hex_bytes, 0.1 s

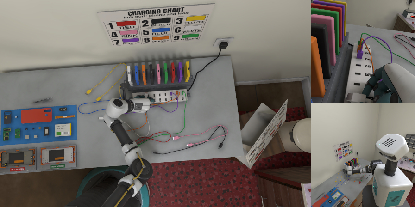R -62 1227 242, 14 88 45, 98 -5 -21, 4, tips 19 33 106, 18 60 107, 6 45 62, -10 42 56, -22 41 51. Base. Camera 2091, -1 99 17, 100 1 0

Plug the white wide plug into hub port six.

80683A7E87A27AC731FFF8008008008008008008008008007FF8137FB800800800800800800
